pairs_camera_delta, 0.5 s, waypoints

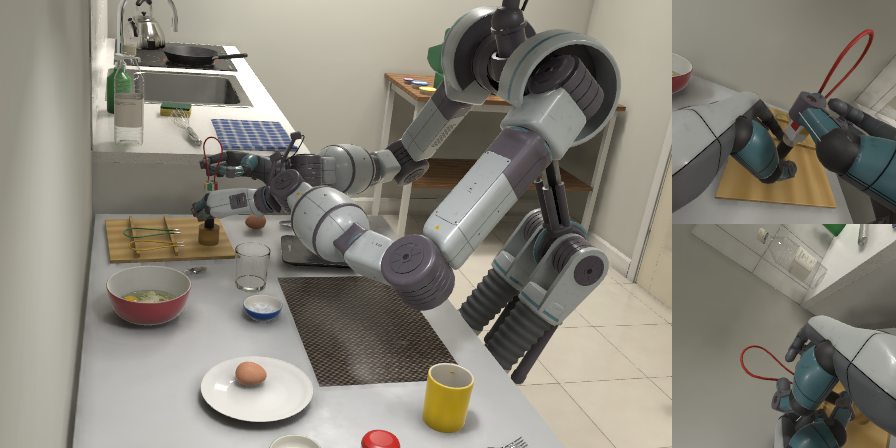R -309 -134 1870, -65 23 -72, -76 -23 61, 19, tips 24 31 133, 25 86 135, 9 54 93. L -315 -32 1904, -50 22 84, 84 -11 53, 27, tips 21 -26 153, 22 -91 155, 9 -55 91. Base. Camera 808, 11 -92 -37

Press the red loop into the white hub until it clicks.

R: position x=+0 y=+0 z=+0 grip=+1 thumb thumb_x=+0 thumb_y=+0 thumb_z=+0 index index_x=+0 index_y=+0 index_z=+0 middle middle_x=+0 middle_y=+0 middle_z=+0 | L: position x=+21 y=-10 z=-38 rotation rx=-0.7 ry=+0.6 rz=+0.7 grip=+1 thumb thumb_x=+0 thumb_y=+0 thumb_z=+0 index index_x=+0 index_y=+0 index_z=+0 middle middle_x=+0 middle_y=+0 middle_z=+1 | base forward=+0 left=+0 turn_left=+0.0
